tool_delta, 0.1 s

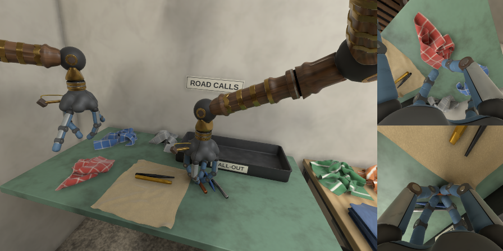R 68 464 618, 0 100 0, 40 0 92, 15, tips 0 -16 177, 15 -1 177, -1 19 177, -17 2 177. L -393 327 676, 0 100 0, -100 0 8, 18, tips 0 19 179, 146 0 158, 0 -19 179, -143 0 160. Base. Camera 485, 2 36 93, 100 -6 0

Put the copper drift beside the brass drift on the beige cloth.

R501500495500500500485t500503498i496501498m500497498r504499498 L500500500500500500501t500499499i500500500m500500500r497500497 B500500500
